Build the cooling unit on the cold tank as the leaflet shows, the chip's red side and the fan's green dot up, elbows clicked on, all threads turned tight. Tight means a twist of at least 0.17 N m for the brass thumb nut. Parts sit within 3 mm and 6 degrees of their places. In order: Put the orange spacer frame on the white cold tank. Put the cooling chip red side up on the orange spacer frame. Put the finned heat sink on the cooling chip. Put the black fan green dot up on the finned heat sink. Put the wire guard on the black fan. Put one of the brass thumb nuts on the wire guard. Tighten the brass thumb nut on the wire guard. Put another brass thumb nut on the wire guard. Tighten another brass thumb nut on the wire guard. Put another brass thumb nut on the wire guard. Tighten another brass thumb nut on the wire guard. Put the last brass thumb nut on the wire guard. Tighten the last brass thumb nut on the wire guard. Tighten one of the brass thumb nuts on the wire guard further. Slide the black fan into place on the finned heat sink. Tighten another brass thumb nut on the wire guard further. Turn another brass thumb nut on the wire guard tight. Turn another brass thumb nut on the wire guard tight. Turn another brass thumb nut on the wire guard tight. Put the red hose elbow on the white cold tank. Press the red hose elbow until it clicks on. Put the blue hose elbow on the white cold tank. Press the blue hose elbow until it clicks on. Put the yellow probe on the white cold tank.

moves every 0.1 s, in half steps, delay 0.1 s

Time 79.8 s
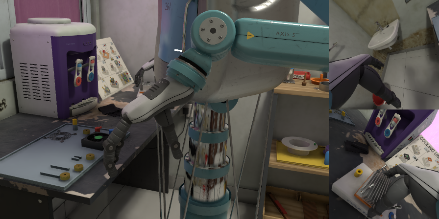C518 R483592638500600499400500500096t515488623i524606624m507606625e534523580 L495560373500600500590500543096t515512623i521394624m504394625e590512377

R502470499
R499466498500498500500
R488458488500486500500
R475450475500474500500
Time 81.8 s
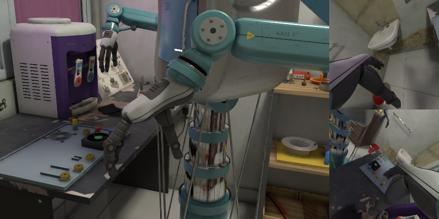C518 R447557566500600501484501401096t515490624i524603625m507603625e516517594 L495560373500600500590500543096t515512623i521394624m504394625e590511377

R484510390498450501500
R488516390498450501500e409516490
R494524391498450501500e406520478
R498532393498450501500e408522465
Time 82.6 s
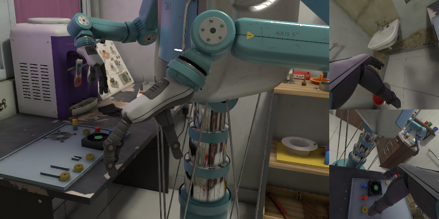C518 R444568520501600500557500418096t515490624i524603625m507603625e479525584 L495560373500600500590500543096t515512623i521394624m504394625e590511377

R512574432500452500500
R512576448500456500500
R511572465498462501500
R507566477498468501500
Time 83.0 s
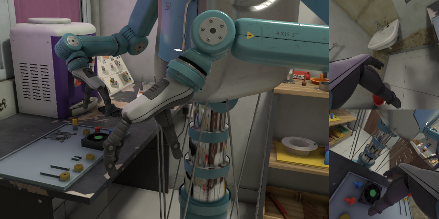C518 R447584505501600501582500443096t515490624i524603625m507603625e470532568 L495560373500600500590500543096t515512623i521394624m504394625e590511377

R504556488500474500500
R501544494500480500500
R502524499500488500500
R500508500
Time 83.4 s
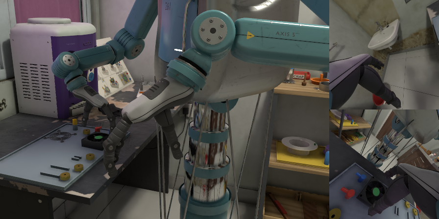C518 R448596502501600500592500461096t515490624i524603625m507603625e467534560 L495560373500600500590500543096t515512623i521394624m504394625e590511377

hold
R500500500
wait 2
R499514498498502501500t500502500i500498500m500498500
R500528496
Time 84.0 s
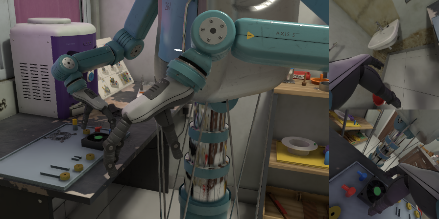C518 R448597502500600501593500463096t515490624i524603625m507603625e467534559 L495560373500600500590500543096t515512623i521394624m504394625e590511377

R501532497
R499528498500502500500
R499524498
R500518500
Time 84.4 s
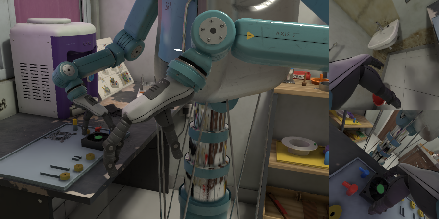C518 R448603501500600500592500462094t515493624i524601625m507602625e468535557 L495560373500600500590500543096t515512623i521394624m504394625e590511377

hold
R500502500
hold
hold
Rt500507501i500494500m500495500
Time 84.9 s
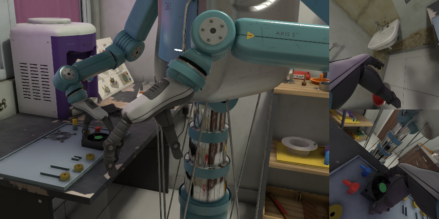C518 R448605501500600500592500461094t515493624i524601625m507602625e468536556 L495560373500600500590500543096t515512623i521394624m504394625e590511377

hold
Ri500495500m500495500
Rt500504500i500495500m500495500
Rt500503500i500495500m500495500
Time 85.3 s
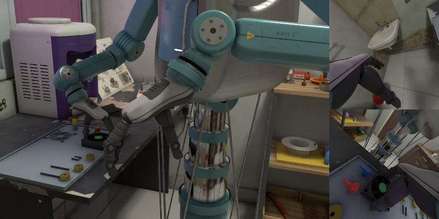C518 R448605501500600500592500461082t515499625i524595625m507596625e468536556 L495560373500600500590500543096t515512623i521394624m504394625e590511377

Rt500503500i500495500m500495500
Rt500499500i500501500m500495500
Ri500499500m499500500
Rt500508501i500495501m500497500
Rt501518501i500491501m500494500
Rt501523500i499489500m500491499
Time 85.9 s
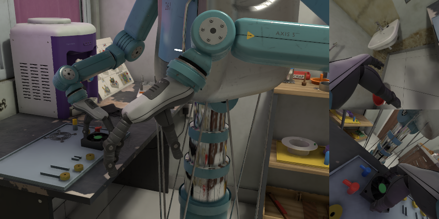C518 R448605501500600500592500461078t515499625i524592625m506592625e468536556 L495560373500600500590500543096t515512623i521394624m504394625e590511377

Rm500491499
Ri499489500
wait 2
R500492500
R500482500
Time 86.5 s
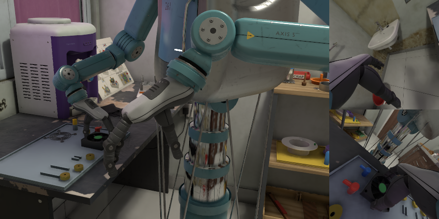C518 R448605501500600500592500461075t515502625i524591625m506591625e468536556 L495560373500600500590500543096t515512623i521394624m504394625e590511377

R500476500
R501470502
R499454506500502500500
R494440513500510500500
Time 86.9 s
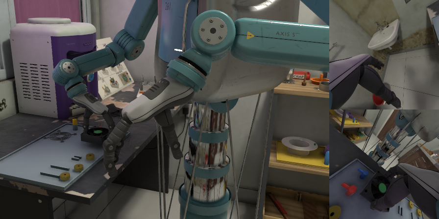C518 R448599501500600500592500461075t515502625i524591625m506591625e467535558 L495560373500600500590500543096t515512623i521394624m504394625e590511377

R486426530500526500500e513486548
R482418547500540500500
R481420564500548500500
R478424575500552500500
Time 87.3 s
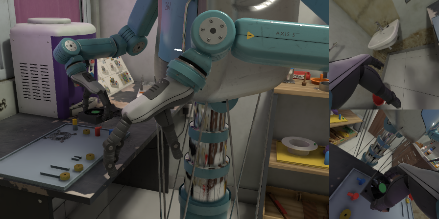C518 R444583509499600500582501442075t515502625i524591625m506591625e470532568 L495560373500600500590500543096t515512623i521394624m504394625e590511377

R480432585499554498500
R483438590499554498500e554456580
R488446594500554500500e565458570
R493454599502554499500e575462560
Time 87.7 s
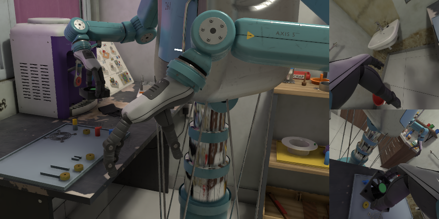C518 R440569527500600499552500415075t515502625i524591625m506591625e479523587 L495560373500600500590500543096t515512623i521394624m504394625e590511377

R497460601502554499500e582470546
R499464604500552500500e588480528
R505470607500552500500
R511474609503554501500
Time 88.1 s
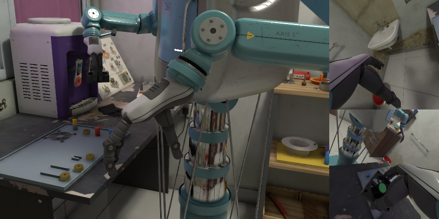C518 R440560549500600499515499401075t515502625i524591625m506591625e496516597 L495560373500600500590500543096t515512623i521394624m504394625e590511377

R518480609503554501500t500520500
R522486608502554499500
R527492608502554499500
R531496608500554500500
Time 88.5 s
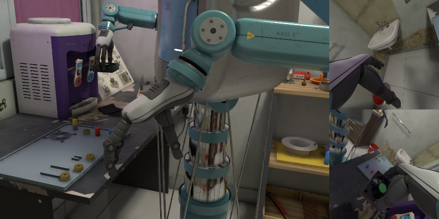C518 R444556572500600500475500403075t515502625i524591625m506591625e514514597 L495560373500600500590500543096t515512623i521394624m504394625e590511377

R536500604500554500500
R541504601502552499500
R546508601502552499500
R549512599502554499500
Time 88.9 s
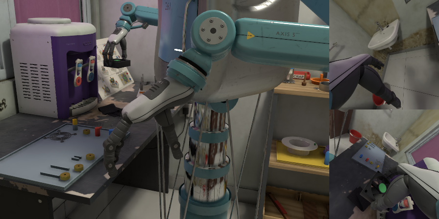C518 R452556595500600500440500420075t515502625i524591625m506591625e528513592 L495560373500600500590500543096t515512623i521394624m504394625e590511377

R553516594502554499500
R557520592502552499500
R560524590503552501500
R561526584503552501500
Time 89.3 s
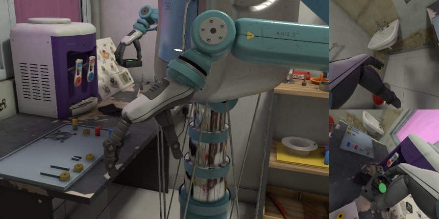C518 R464560615500600500413500450075t515502625i524591625m506591625e537513587 L495560373500600500590500543096t515512623i521394624m504394625e590511377

R558528575500548500500
R554530565500544500500
R548530555502538499500
R542528545502534499500
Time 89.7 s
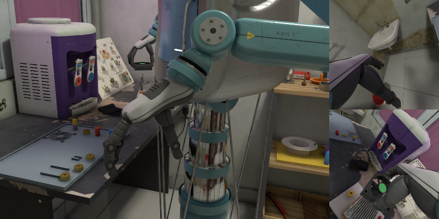C518 R476566631500600500402500483075t515502625i524591625m506591625e541514583 L495560373500600500590500543096t515512623i521394624m504394625e590511377

R532528532502528499500
R523526521502520499500
R514516510500512500500
R504506502500504500500
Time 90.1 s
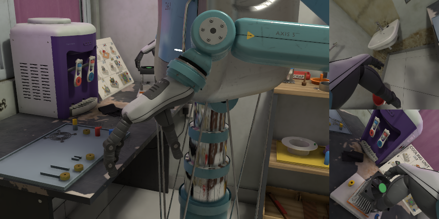C518 R483572637501600500400501501075t515502625i524591625m506591625e542516580 L495560373500600500590500543096t515512623i521394624m504394625e590511377

hold
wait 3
R500500500
R502502499
R502508499
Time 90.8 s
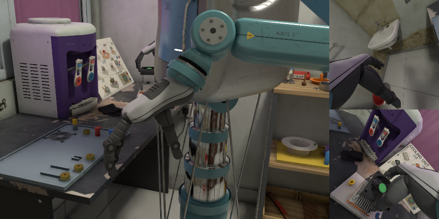C518 R483572638501600500400501502075t515502625i524591625m506591625e542516580 L495560373500600500590500543096t515512623i521394624m504394625e590511377

R502510499
R500512500
R500512500
R500510500
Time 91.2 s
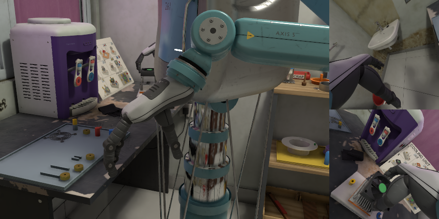C518 R483574637501600500400501502075t515502625i524591625m506591625e541517579 L495560373500600500590500543096t515512623i521394624m504394625e590511377

R500510500
R500510500
R500510500
R500510500
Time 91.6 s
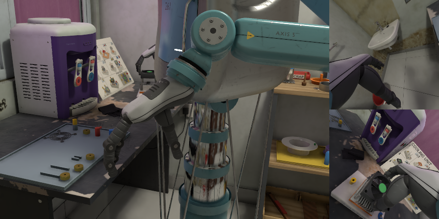C518 R483577637501600500400501502075t515502625i524591625m506591625e541518579 L495560373500600500590500543096t515512623i521394624m504394625e590511377

R500510500
R500512500
R500512500
R500510500
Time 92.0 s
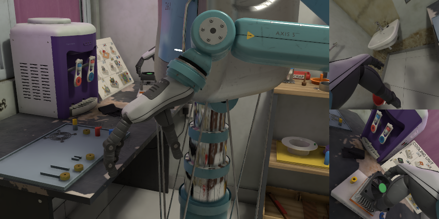C518 R483579637501600500400501502075t515502625i524591625m506591625e540518579 L495560373500600500590500543096t515512623i521394624m504394625e590511377

R500510500
R500510500
R500510500
R500510500
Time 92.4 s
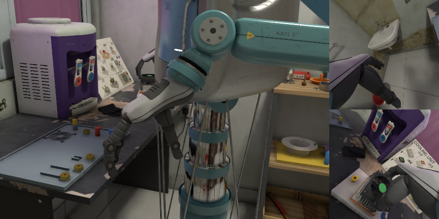C518 R483581637501600500400501502075t515502625i524591625m506591625e539519579 L495560373500600500590500543096t515512623i521394624m504394625e590511377

R500510500
R500510500
R500510500
R500508500
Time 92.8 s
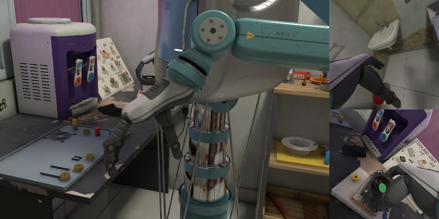C518 R483584637501600500400501502075t515502625i524591625m506591625e538520579 L495560373500600500590500543096t515512623i521394624m504394625e590511377

R500506500
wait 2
R500502500t501515501i499492501m500493500
Rt500505500i500497500m500498500
Rt500499500i500501500m500501500
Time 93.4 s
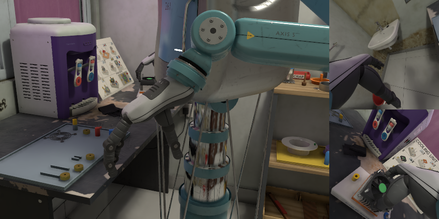C518 R483585637500600500400500502076t515501625i524591625m506592625e537520579 L495560373500600500590500543096t515512623i521394624m504394625e590511377

Rt500499500
Rt500499500i500502500m500502500
Rt500498500i500503500m500503500
Rt500495500i500507500m500507500
R500500500
Rt500498500m500504500
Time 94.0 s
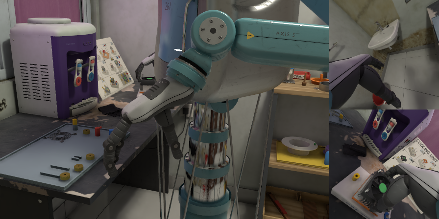C518 R483585637501600500400501502087t515496625i524598625m507597625e537521579 L495560373500600500590500543096t515512623i521394624m504394625e590511377

Rm500501500
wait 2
R500488500t500499500
R499474498
R497460495
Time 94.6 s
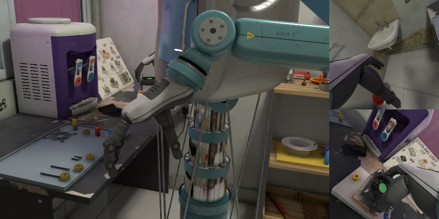C518 R483584637501600500400501502090t515495625i524600625m507599625e538520579 L495560373500600500590500543096t515512623i521394624m504394625e590511377

R490450487500498500500
R471444468500492500500
R453442451500484500500
R440450434498480501500
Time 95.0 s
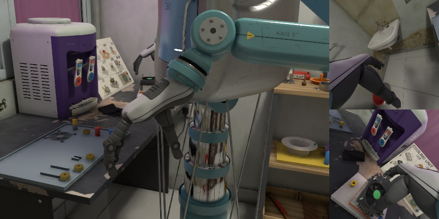C518 R480574634501600501400501499091t515494625i524600625m507599625e542517578 L495560373500600500590500543096t515512623i521394624m504394625e590511377

R436460422498476501500
R434470416500476500500
R433478414498476501500
R432484413498476501500
